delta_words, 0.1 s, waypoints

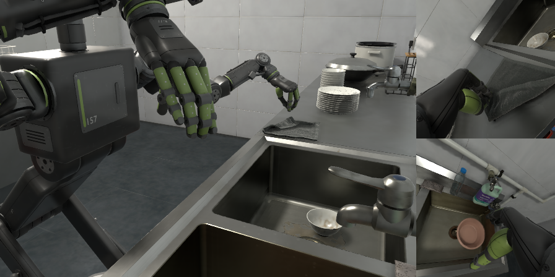R -37 140 460, 0 100 0, 61 0 -79, 96, tips 15 -12 123, 21 106 124, 4 106 125, -13 107 122, -28 104 102. L 331 369 1324, 24 97 -1, -71 19 68, 0, tips 13 -44 121, 23 -50 126, 3 -52 126, -13 -50 122, -27 -53 109. Camera 1248, 0 35 94, 100 1 0

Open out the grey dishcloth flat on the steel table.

R right 0 tipaway 0 L right 3 down 5 near 2 tipaway 0 open 1t500510503i501492501m499492501r500492501l498493501
